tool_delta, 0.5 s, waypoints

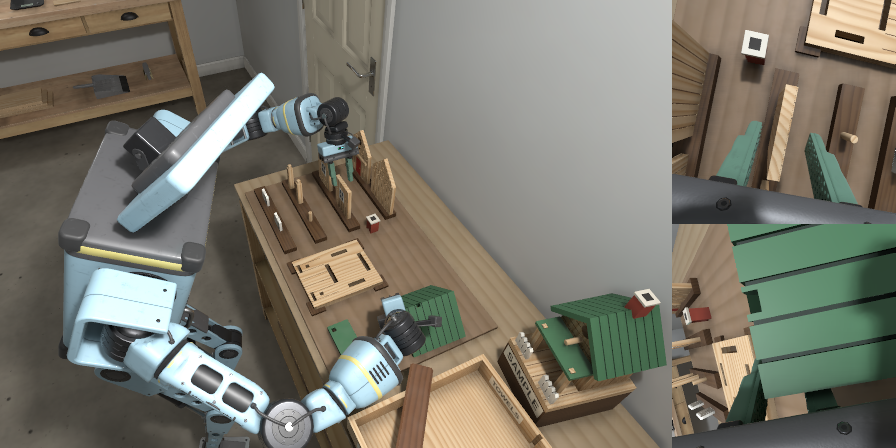R 145 1021 652, -1 68 74, 29 71 -65, 28. L 18 929 1055, 13 94 -31, -92 -1 -40, 42. Base. Camera 1923, 0 73 68, 100 0 0

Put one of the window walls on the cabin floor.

R501500500500500500500 L500498534500500500483 B500500500
